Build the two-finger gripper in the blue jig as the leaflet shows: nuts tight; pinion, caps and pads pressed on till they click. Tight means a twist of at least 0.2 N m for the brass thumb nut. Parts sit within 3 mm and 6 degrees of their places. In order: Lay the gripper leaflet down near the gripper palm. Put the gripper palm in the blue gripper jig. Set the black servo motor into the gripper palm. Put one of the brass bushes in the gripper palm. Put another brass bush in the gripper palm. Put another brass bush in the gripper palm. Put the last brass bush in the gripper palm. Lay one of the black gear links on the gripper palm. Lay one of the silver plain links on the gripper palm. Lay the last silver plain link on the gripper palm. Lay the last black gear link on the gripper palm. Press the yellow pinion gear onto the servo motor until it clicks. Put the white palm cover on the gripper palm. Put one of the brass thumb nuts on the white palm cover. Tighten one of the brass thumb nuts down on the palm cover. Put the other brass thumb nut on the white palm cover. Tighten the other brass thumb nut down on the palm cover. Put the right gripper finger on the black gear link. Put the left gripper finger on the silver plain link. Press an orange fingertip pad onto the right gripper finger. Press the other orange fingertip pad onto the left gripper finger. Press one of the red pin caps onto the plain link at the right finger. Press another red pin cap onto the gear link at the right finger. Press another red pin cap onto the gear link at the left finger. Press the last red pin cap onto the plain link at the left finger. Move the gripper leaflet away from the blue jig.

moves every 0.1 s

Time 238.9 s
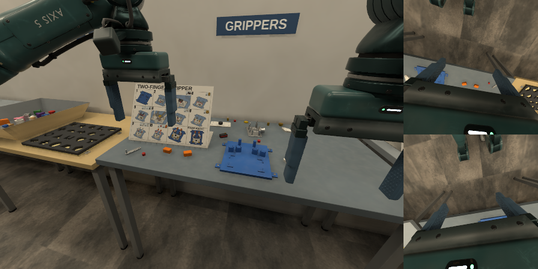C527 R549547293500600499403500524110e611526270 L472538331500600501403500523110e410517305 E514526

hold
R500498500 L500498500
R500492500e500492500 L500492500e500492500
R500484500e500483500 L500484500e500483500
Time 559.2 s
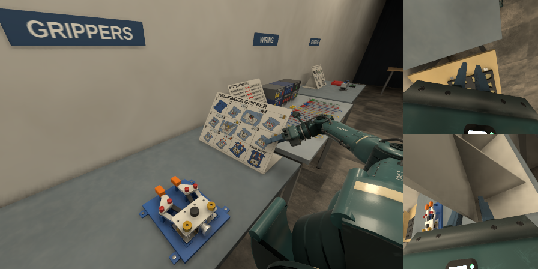C529 R574600407423555533562551560034e601559317 L380583228500600500523500403019e389542155 E456528

hold
R500500500
hold
hold
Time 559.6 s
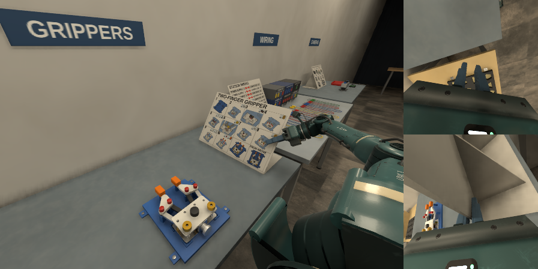C529 R574600407423555533562551559003e601559317 L380583228500600500523500403019e389542155 E456528

hold
R500499500
R500494500
R500488500
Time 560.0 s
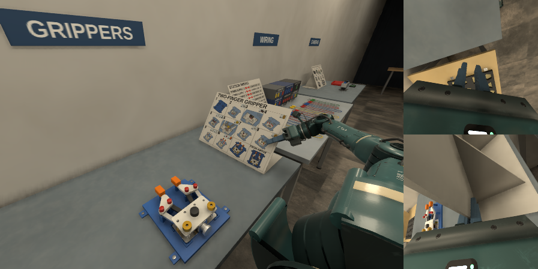C529 R574599407423556532562551559003e601559317 L380583228500600500523500403019e389542155 E456528

R499478500
R499470500
R499465500
R499464500
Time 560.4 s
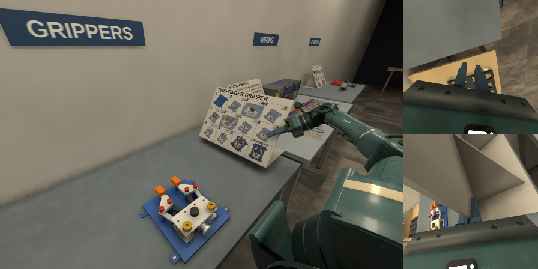C529 R574589407424557532563551559003e602557316 L380583228500600500523500403019e389542155 E456528

R499464500
R500466500
R500471500
R500478500
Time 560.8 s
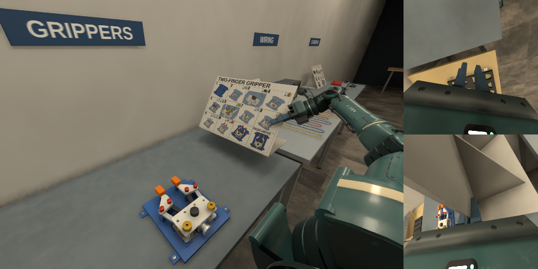C529 R574575407424557532563551559003e601555317 L380583228500600500523500403019e389542155 E456528

R500487500
R500494500502500501500
hold
hold
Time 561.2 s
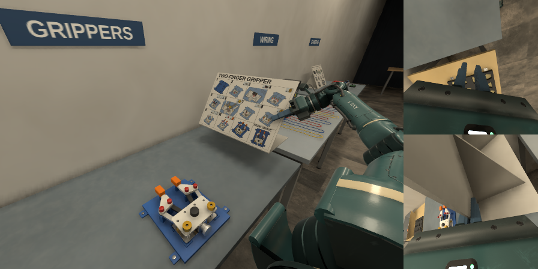C529 R574572407424557532563551559003e601555318 L380583228500600500523500403019e389542155 E456528

R490500494501497501500
R479501488501493501500
R466500480501489501500e504507495
R458500475501487501500e504508495
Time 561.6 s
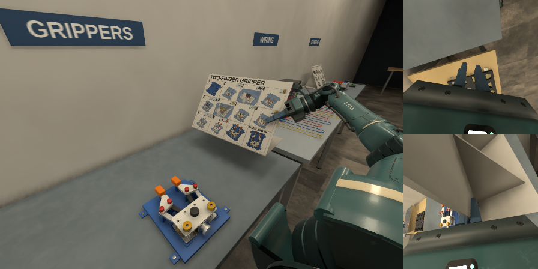C529 R566573402422557525557551564003e602556316 L380583228500600500523500403019e389542155 E456528

R453499472502485501500e503507496
R452499471501485501500
R452498471501485502500
R452498472501485502500
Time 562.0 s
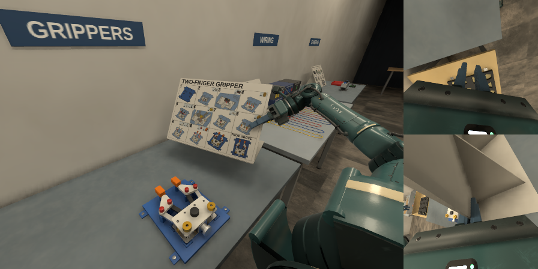C529 R546573390418557507542551576003e603558315 L380584228500600500523500403019e389542155 E456528

R452498472501485502500
R453499471501485501500
R453499471501485501500
R452499471501485502500
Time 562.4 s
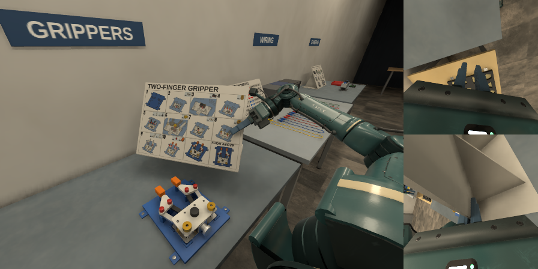C529 R525573378419557488523550583003e601555318 L380584228500600500523500403019e389542155 E456528

R454499473500486502500
R454499472500485502500
R453498472500485502500
R454498472501485501500
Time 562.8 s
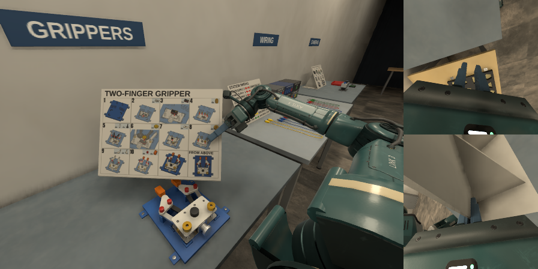C529 R505573365423556470504551586003e595551325 L380584228500600500523500403019e389542155 E456528

R455498473501486501500
R455499472500485502500e473485521
R454499473500485502500e469483522
R454498473500485502500e465483522
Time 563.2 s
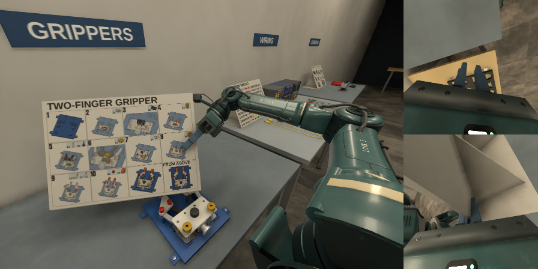C529 R485573353432557454485550585003e583545335 L380584228500600500523500403019e389542155 E456528

R455499473500486502500e461486521
R455499473500486502500
R455499473500486501500
R456498473500486501500
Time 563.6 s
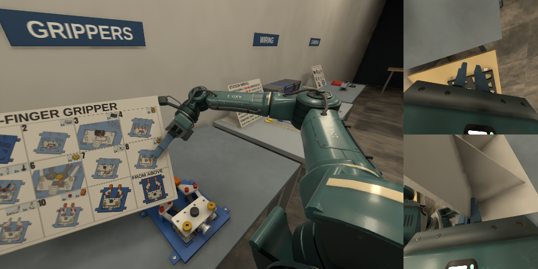C529 R466572342443557440467550580003e565538343 L380583228500600500523500403019e389542155 E456528

R455499472499485502500
R455499473499485502500e444494509
R455499473499486502500e442495505
R456499474500487502500e444497500
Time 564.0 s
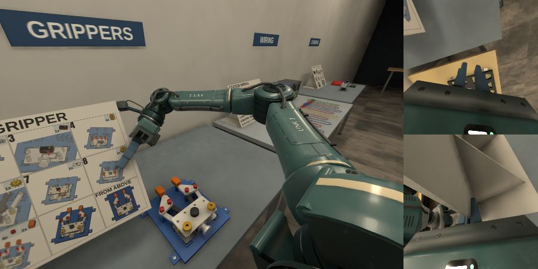C529 R447572331458557429450551570003e541535347 L380584228500600500523500403019e389542155 E456528

R457500474500486502500
R461503477499487501500
R473513484499492501500
R486524492499497502500
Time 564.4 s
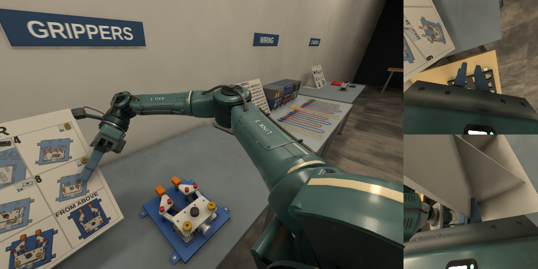C529 R432575321473557423438551560003e519537344 L380584228500600500523500403019e389542155 E456528

R496531499
R500533500
R500534500
R501533500
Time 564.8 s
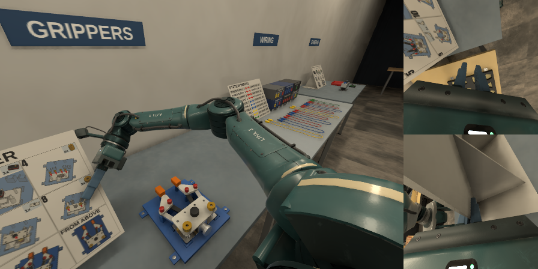C529 R430589321472557423437550560003e517545344 L380583228500600500523500403019e389542155 E456528

R500529500e495515500
R500522500e495511500
R500511500e497507500
R501503500e498503501
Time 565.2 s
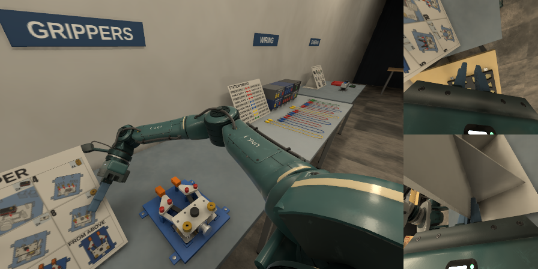C529 R430599321472556422437550559003e515549344 L380584228500600500523500403019e389542155 E456528

hold
R500499499500500500500
hold
R500500500
hold
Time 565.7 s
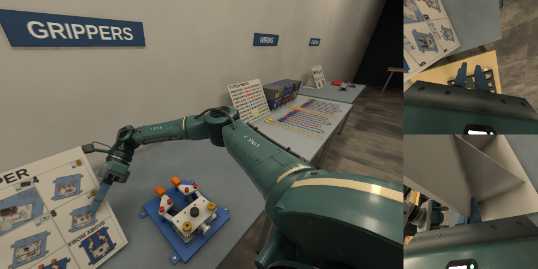C529 R430599321472556422437551559003e515549344 L380584228500600500523500403019e389542155 E456528

R500502500
R500503500
R500505500
R500506500500500500500
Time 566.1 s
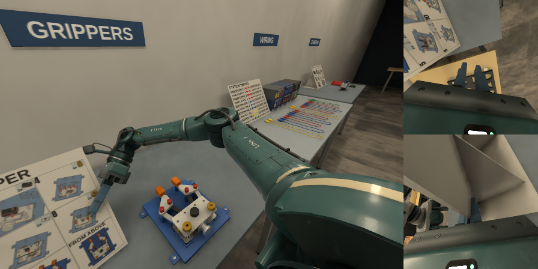C529 R430600321472555422437551559003e515550344 L380584228500600500523500403019e389542155 E456528

R500499500
hold
hold
hold
hold
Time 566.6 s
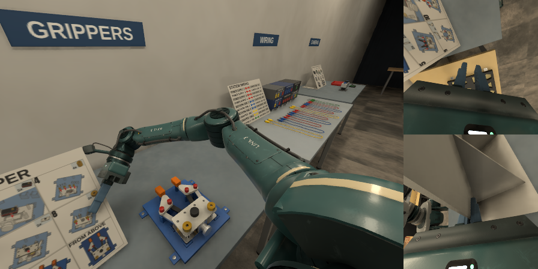C529 R430600321472555422437551559003e515550344 L380584228500600500523500403019e389542155 E456528

R500500500
R500500500500500500527
hold
R500500500500500499500
hold
